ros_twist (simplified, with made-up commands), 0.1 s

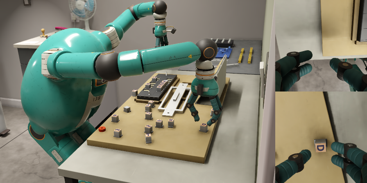R 662 -256 72, 0 0 -100, 97 -23 0, 31, tips 0 -24 145, 12 24 147, -12 24 146. L 339 347 138, 1 0 -100, -10 -99 0, 27, tips 0 22 145, 12 -22 146, -12 -22 146. Base. Camera 806 -1202 539, -34 87 -36, 94 35 -6

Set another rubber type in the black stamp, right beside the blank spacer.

right_twist: {linear: {x: 0.001, y: 0.005, z: -0.020}, angular: {x: 0.00, y: 0.00, z: 0.00}}
right_gripper: {position: 0.029}
right_thumb: {thumb_x: 0.000, thumb_y: 0.023, thumb_z: 0.000}
right_index: {index_x: 0.000, index_y: -0.026, index_z: 0.000}
right_middle: {middle_x: 0.000, middle_y: -0.026, middle_z: 0.000}
left_twist: {linear: {x: 0.000, y: 0.000, z: 0.000}, angular: {x: 0.00, y: 0.00, z: 0.00}}
left_gripper: {position: 0.027}
left_thumb: {thumb_x: 0.000, thumb_y: 0.000, thumb_z: 0.000}
left_index: {index_x: 0.000, index_y: 0.000, index_z: 0.000}
left_middle: {middle_x: 0.000, middle_y: 0.000, middle_z: 0.000}
cmd_vel: {linear: {x: 0.000, y: 0.000}, angular: {z: 0.00}}
